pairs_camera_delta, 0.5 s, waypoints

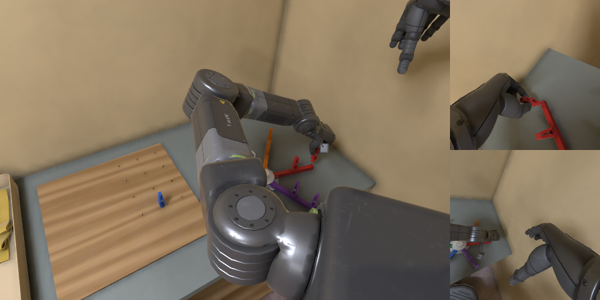R 339 -186 552, -3 73 69, 33 -64 69, 96, tips 15 -12 123, 21 106 124, 4 106 125, -13 107 122, -28 104 102. L 304 5 957, -6 57 82, -94 25 -24, 0, tips 15 -37 124, 16 -60 125, 7 -45 63, -10 -42 56, -22 -42 51. Base. Camera 741, 4 -72 -69

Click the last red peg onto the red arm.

R: position x=+0 y=+0 z=+0 rotation rx=+0.3 ry=-0.1 rz=+0.1 | L: position x=+0 y=+3 z=+3 rotation rx=+0.0 ry=+0.0 rz=-0.2 grip=-1 thumb thumb_x=+1 thumb_y=-11 thumb_z=-3 index index_x=+2 index_y=+10 index_z=-4 middle middle_x=+0 middle_y=+0 middle_z=+0 ring ring_x=+0 ring_y=+1 ring_z=+1 little little_x=+0 little_y=+0 little_z=+0 | base forward=+0 left=+0 turn_left=+0.0
